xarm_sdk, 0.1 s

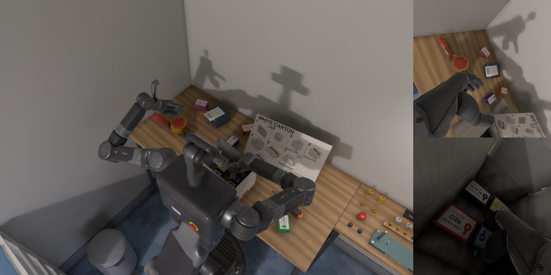R 323 41 835, -1 -26 -97, 5 96 -26, 52, tips 15 13 124, 21 80 125, 4 80 125, -13 79 121, -28 76 109. L 337 432 1134, 59 -73 -36, -37 -64 68, 76, tips 15 -1 124, 21 -92 125, 4 -92 125, -12 -93 122, -27 -94 107. Base. Camera -384 -428 2273, 45 43 -78, 66 -75 -3
right.set_servo_cartesian([323.4, 40.8, 835.3, -165.0, 0.4, 177.3])
right.set_gripper_position(458)
right.move_thumb(14.5, 13.0, 124.2)
right.move_index(20.7, 79.6, 125.2)
right.move_middle(3.7, 79.8, 125.0)
right.move_ring(-12.6, 78.9, 121.4)
right.move_little(-28.0, 76.4, 109.3)
left.set_servo_cartesian([336.6, 431.6, 1133.7, 117.9, -39.9, 20.2])
left.set_gripper_position(671)
left.move_thumb(15.2, -1.3, 124.4)
left.move_index(21.3, -92.1, 125.0)
left.move_middle(3.8, -92.0, 125.4)
left.move_ring(-12.4, -92.6, 121.8)
left.move_little(-27.3, -94.2, 107.3)
base.move(0.0, 0.0, 0.0)

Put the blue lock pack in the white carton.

right.set_servo_cartesian([323.2, 40.7, 834.9, -164.9, 0.3, 177.3])
right.set_gripper_position(482)
right.move_thumb(14.6, 11.1, 124.4)
right.move_index(20.8, 81.5, 125.5)
right.move_middle(3.6, 81.5, 125.2)
right.move_ring(-12.6, 80.7, 121.6)
right.move_little(-28.0, 77.9, 109.3)
left.set_servo_cartesian([336.7, 431.7, 1133.6, 117.9, -39.9, 20.2])
left.set_gripper_position(670)
left.move_thumb(15.2, -1.2, 124.4)
left.move_index(21.3, -92.2, 125.0)
left.move_middle(3.9, -91.4, 125.4)
left.move_ring(-12.4, -92.8, 121.8)
left.move_little(-27.3, -94.3, 107.5)
base.move(-0.1, -0.1, 0.0)
